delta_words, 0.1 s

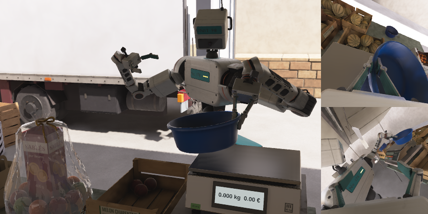R -68 234 2010, 74 7 -67, -63 42 -65, 144. L 259 355 1190, -37 63 -68, -92 -17 34, 10. Camera 657, -1 24 97, 100 3 0

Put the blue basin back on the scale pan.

R right 0 open 1 L right 52 up 1 away 4 tipaway 1 ccw 11 tipleft 5 close 9
